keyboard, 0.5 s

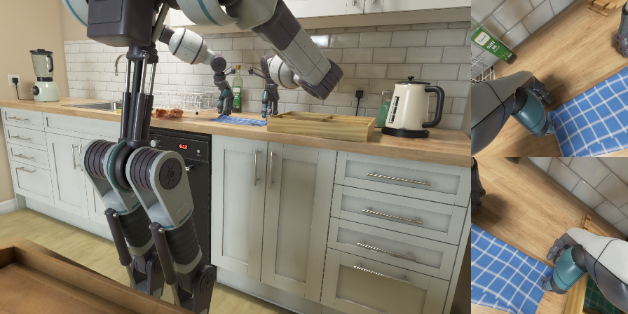R 161 182 1513, -16 94 -31, 45 35 82, 46, tips 21 25 153, 30 91 154, 6 90 154. L -59 180 1634, -17 94 -29, -44 -34 -83, 45, tips 22 -25 153, 30 -91 154, 5 -91 155. Base. Camera 1128, 1 25 97, 100 -3 0

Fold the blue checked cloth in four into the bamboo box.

R> d8 r7 w14 x1 L> d8 r7 w14
